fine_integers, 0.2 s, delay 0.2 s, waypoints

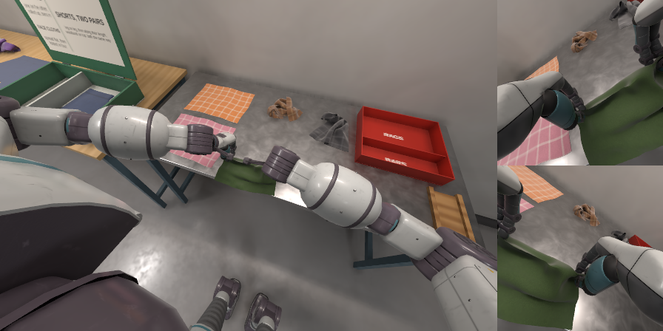R 541 84 45, -1 0 -100, 100 5 -1, 0, tips 23 53 151, 32 71 155, 6 66 152. L 524 290 44, -3 -1 -100, -100 -6 3, 0, tips 21 -52 151, 30 -69 154, 6 -68 153. Base. Head 24 57. Camera 155 29 671, 49 22 -84, 41 -91 0
54126,8368,4542,-21585,-22661,122,0,2268,5253,15133,3160,7097,15462,599,6593,15211,52387,28951,4370,22677,-21418,-209,0,2113,-5197,15144,3016,-6884,15423,571,-6812,15333,0,0,0,4212,10014

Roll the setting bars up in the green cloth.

53050,8324,4342,-21418,-22712,240,0,2192,4482,15298,2969,7157,15429,576,7297,15425,51128,28825,4170,22781,-21221,-333,50,2183,-4498,15239,3024,-7206,15412,592,-7304,15383,0,0,0,4196,10009
